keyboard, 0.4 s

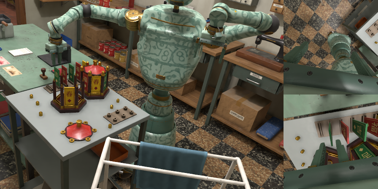R -408 679 1446, 0 100 0, 65 0 76, 27. L 378 444 1201, 0 100 -1, -95 0 30, 110. Base. Camera 852, 7 50 87, 99 -13 0

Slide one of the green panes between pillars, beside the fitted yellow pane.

R> a1 f16 w2 e3
